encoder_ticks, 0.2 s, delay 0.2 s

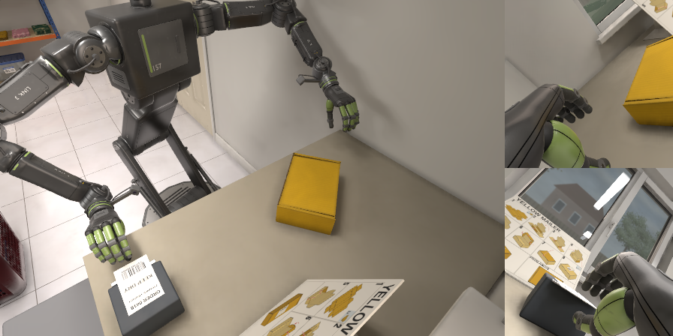R joints 0 75 -56 104 -71 -72 143, 433 -456 878, 84 -24 -49, 47 -13 87, 30, tips 15 24 125, 21 69 126, 4 70 126, -13 70 122, -27 72 109. L joints 97 55 -124 84 -12 4 108, 624 273 942, 35 -21 -91, -80 45 -41, 66, tips 15 -6 124, 21 -87 125, 4 -88 125, -13 -88 122, -27 -90 109. Torso joints 440. Base. Camera 872 -531 1460, -46 58 -67, 79 62 0
2052,2902,1412,3230,1240,1229,3672,30,15,24,125,21,69,126,4,70,126,-13,70,122,-27,72,109,3155,2673,632,3004,1916,2088,3280,66,15,-6,124,21,-87,125,4,-88,125,-13,-88,122,-27,-90,109,440,0,0,2048

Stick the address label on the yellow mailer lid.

2093,2871,1430,3176,1243,1291,3675,30,15,25,125,21,69,126,4,70,126,-13,70,122,-27,72,109,3155,2673,631,3005,1915,2088,3280,66,15,-6,124,21,-87,125,4,-88,125,-13,-88,122,-27,-90,109,440,0,0,2048
